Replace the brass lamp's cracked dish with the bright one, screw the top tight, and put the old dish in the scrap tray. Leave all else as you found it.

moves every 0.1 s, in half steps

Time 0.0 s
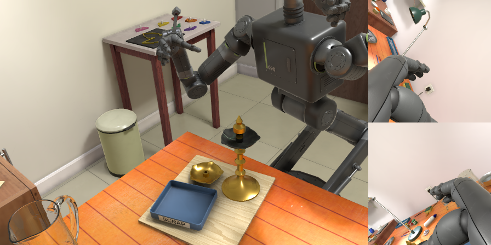C532 R491600511560506420423477441096t515488623i521606624m504606625r487607622l472604602e496673599 L562551438417496445445500583096t515512623i521394624m504394625r487393622l472396602e659559461

L500498500
B501503495
B503509481
R500498500 B506518463
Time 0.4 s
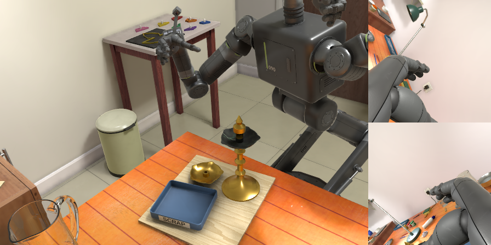C532 R490600513557505418421476443096t515488623i521606624m504606625r487607622l472604602e497673599 L559551438415496448448500585096t515512623i521394624m504394625r487393622l472396602e658560458

L500502494 B509526447
B511531436
B512532433
B511531436
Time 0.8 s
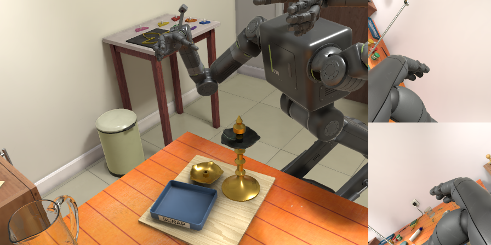C532 R487600518542506409412476458096t515488623i521606624m504606625r487607622l472604602e509673603 L541551432407496464464500593096t515512623i521394624m504394625r487393622l472396602e643560437

B509527445
B507519460
B504510478
hold
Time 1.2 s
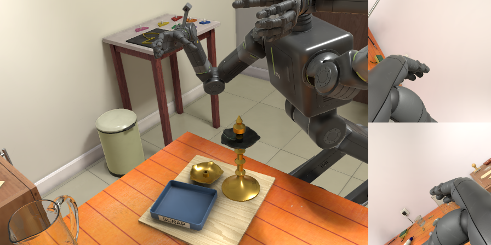C532 R486600522532506406408477467096t515488623i521606624m504606625r487607622l472604602e517673604 L530552430404497473473500596096t515512623i521394624m504394625r487393622l472396602e630559423

hold
hold
R501498498
hold
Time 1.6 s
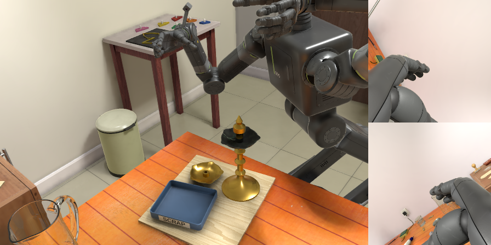C532 R486600523533506406409476467096t515488623i521606624m504606625r487607622l472604602e517673605 L531551432404496473473500596096t515512623i521394624m504394625r487393622l472396602e630559423

hold
hold
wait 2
Lr500503501
Li501500500m501500500r500525500l501510505
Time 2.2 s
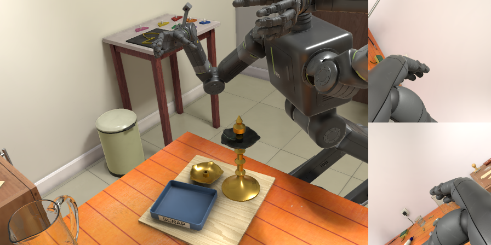C532 R486600523532506406409477467096t515488623i521606624m504606625r487607622l472604602e517673604 L531551431404496473473500596096t515512623i521394624m504394625r487394622l472396602e630560423

Li502500500m502500500r501555484l504540505
Li502500500r502559458l507562483
Lr502538446l506552457
Lr501512462l503524456
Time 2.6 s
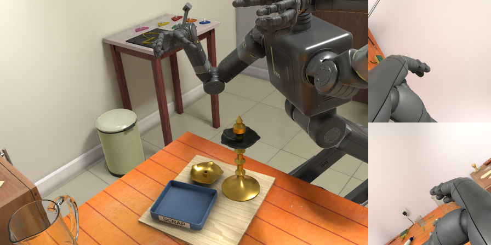C532 R486600523532506406409477467096t515488623i521606624m504606625r487607622l472604602e517673604 L531551431404496473473500596096t515512623i523394624m506394625r489459583l478459587e630559423

Ll500502474
Ll500499493
Lr501500499l501500498
Ri499500500m500491500r500498500 Ll501500498
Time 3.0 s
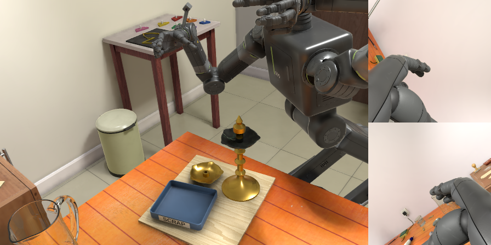C532 R486600523532506406409477467096t515488623i521606624m504606625r487607622l472604602e517673604 L531551431404496473473500596096t515512623i523394624m506394625r490460567l479461562e630559423

Ri497500500m500470494r500475500l501490505
Ri495500500m501447474r501445484l504460505
Ri495500500m502450453r502441459l507438483 Ll500500499
Rm502470457r502462446l506448456
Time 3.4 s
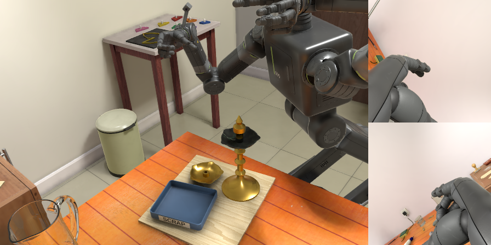C532 R486600523532506406409477467073t515488623i516605624m505547589r489545593l477549598e517673604 L531551431404496473473500596096t515512623i523394624m506394625r490460566l479461560e630559423

Rr501488462l503476456
Rr501499484l500498474
Rm500500498l500501494
Rr500500499l501500498
Rr500500499l501500498
R500500500t500502501i500492502 L501500502t500498501i500505501m500502500
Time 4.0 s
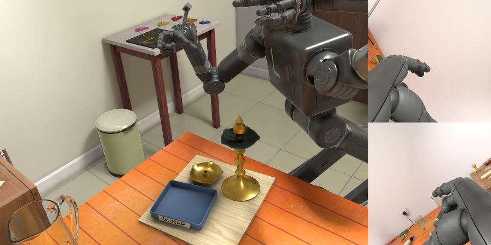C532 R486600523532506406409477467072t515488623i515605624m506544574r490540567l479538561e517673604 L531551431404496473473500596096t515512623i523394624m506394625r490460566l479461560e630559423

R504506493502498499500t500507502i500487502 L503510503502504493500t500493501i500511501m500508500
R509516481504498501500t500512501i500484501 L504524505504508484500t500489501i501514501m500512500
R517534464508496500500t500513501i500488500 L508540506507510473500t500487501i501512500m500512500
R522550448511492501500i500490500 L508550506509512466500t500488500i500511500m500512500
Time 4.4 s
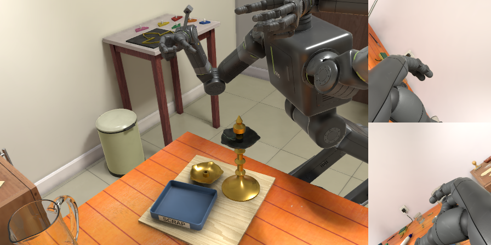C532 R487604519534508406409478465053t515498626i515588625m506544574r490540566l479539560e518674604 L531557432403507477477500597079t515501624i524409626m506405625r490460566l479461560e632562421

R529560435515490500500t500505499i500488500 L509556508510516464500t500489500i500504500m500511500
R531566427517490501500t500504498i500490500 L507558509510516462500t500495500i500504500m500505500
R532570424517490501500t500508499i500496500e509518466 L509558508510516462500t500497500i500501500
R533572426517488501500t500510500i500498500e512520463 L507556509510516462500t500488499i499507499m500504499r500500498l500500498
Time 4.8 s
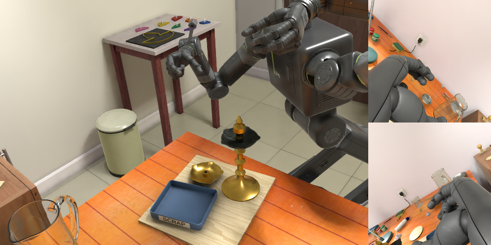C532 R494617505540518410412481456038t515507624i515577626m506544574r490540566l479539560e520678598 L533569434406533489487497599062t515492624i524416626m506414625r490460566l479461560e633568417

R535572426516488499500t500506500 L507558510510516462500t500499500i500501500m500501500r499500500l500499500
R533570426516490499500t500508500i501489499m500500499r500500499l500500499 L507556510508516462500t500490500i500505500m500507500r500500498l500500499
R533572426517490501500t500500499i500499500m501500500r500501500 L505558509508516462500t500505500i500497500m501500500r500500501l500500501
R533572426517490501500t500504500m500500501r500500501 L505558509510514462500i500498500
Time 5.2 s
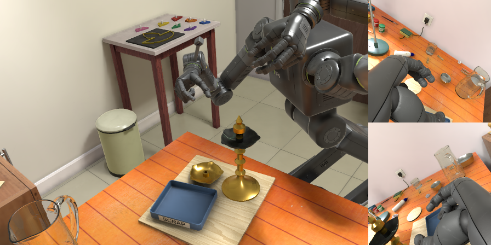C532 R501633489547529417416486447027t515516624i516571625m506544574r490540566l479539559e522681591 L535582436417556502497493600050t515484624i523419625m506419625r490460565l478461559e632572412

R531570427517490501500m500500501r500500501 L505558509510514464500t500506500m500497500
R533570426517488501500 L503556512510516464500
R533570426517488501500e485492469 L503558512510516462500
R533568426516490499500e468476482 L503558510510516462500
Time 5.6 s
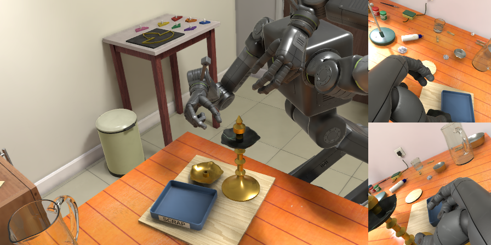C532 R509648474554538425421493439027t515518624i515575626m506544575r490540566l479539559e522682583 L537595438436575515505485599059t515490624i523417625m506416625r490460566l478461560e628574410

R530566431516492499500e459466487 L503558510508516462500
R526560438515492500500e468472476 L503558510508516462500
R520546455511494501500 L503560512510514462500
R514528469506496500500 L503560512510514464500
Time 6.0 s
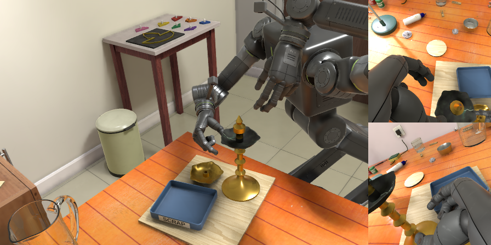C532 R514661462558546433425499434027t515518624i515575626m506544575r490540566l479539559e516677579 L538608440460588526511476597059t515490624i523417625m506416625r490460566l478461560e623573408

R506512486504498501500 L503560512510516464500
L503560512510516464500
L503562512508516462500
L503562512508514464500
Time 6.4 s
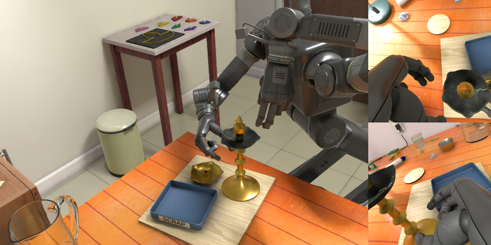C532 R515662460558547434425500434027t515518624i515575626m506544575r490540566l479539559e516677577 L540621443487592536514466593059t515490624i523417625m506416625r490460566l478461560e616571407

R501498502 L503554510508512469500
L502542508507510475500
L504522505504506486500
hold
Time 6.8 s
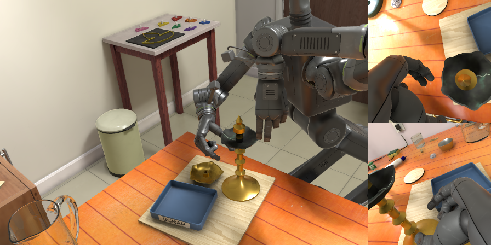C532 R515663459558547434425500434027t515518624i515575626m506544575r490540566l479539559e516677577 L541630444506591541513459590059t515490624i523417625m506416625r490460566l478461560e609570406

hold
L501496502498500501500
hold
hold
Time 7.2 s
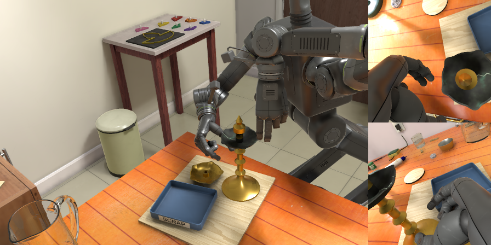C532 R515662460558547434425500434027t515518624i515575626m506544575r490540566l479539559e516677577 L541630444506591540513459590059t515490624i523417625m506416625r490460566l478461560e609569406

hold
hold
R501496504 L502496506
hold
R501496504
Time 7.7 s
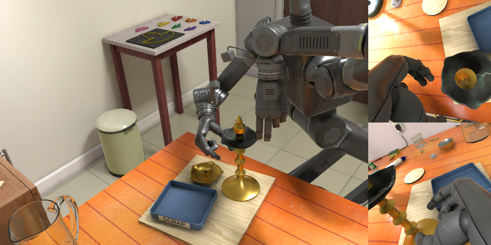C532 R515662460558547434425500434027t515518624i515575626m506544575r490540566l479539559e516677577 L541630444506591540513459590059t515490624i523417625m506416625r490460566l478461560e609569407

hold
hold
R507502496t500503500i500497500 L491500505t500497500i500502500m500502500
R517504487t500505500i500495500 L479500508t500494500i500505500m500505500
R526510476t500505500i500495500 L463502510
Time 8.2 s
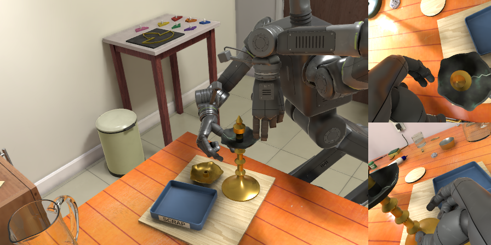C532 R517663458558547434425500434022t515521624i515572626m506544575r490540566l479539559e517677576 L539630445506591540513459590052t515487624i523420625m506419625r490460566l478461560e607568407

R530512468t500505500i500494500 L456504513t500495500i500505500m500505500
R532514466t500504500 L453508511t500496500i500505500m500505500
R530512468t500501500i500498500 L455506511t500496500
R526512474t500508498i500491498m500500498r500500498 L463506509t500496500
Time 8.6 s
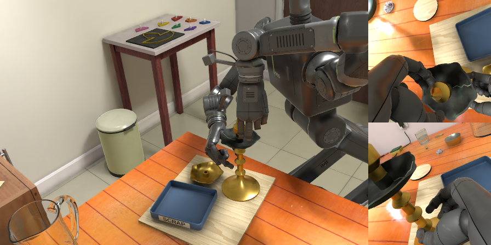C532 R523666451559547434425500434016t515525624i515568626m506544575r490540566l479539559e520679570 L529632447506591540513459590042t515482624i523425625m506425625r490460566l478461560e597562411

R520508482t500502500i500499500m500500499r500500499 L473504508t501486498i500507499m500506499r500500497l501500498
R512502490t500505499i500495499 L485500504t500498500i500502500m500501500r499500500l501500500
Rt500498501i500504501m500500501r500500501 Lt499503500i500499500
Lr500500501l500500501
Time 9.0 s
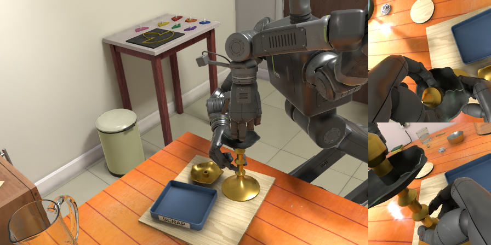C532 R525667449558547434425500434011t515528624i516565625m506543574r490540566l479539559e521680568 L526633447506591540513459590037t515479624i523427625m506427625r490460566l479461559e593561413

hold
Lt500501500
Rt500506500i500494500 Lt500495500i500505500m500504500
hold
Rt500506500i500494500 Lt500495500m500505500
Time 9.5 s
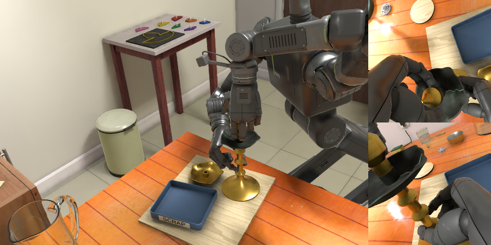C532 R525667449558547434425500434007t515531625i516563626m506544574r490540566l479539559e521680568 L526633447506591540513459590034t515477624i524429625m506429625r490460566l479461559e594561412

Rt500505500i500498500 L503498503500498500500t500496500i500499500m500502500
Rt500504500 L503498503500492500500i500502499
Rt500504499i501493498 L503498503500482500500t501490498i499506499m500504499r500499498l500500498
R501500502t501510496i502486495m500500497r500500498l500501498 L503498503500466500500t502484496i499510498m500508497r500500497l501500497e495494506
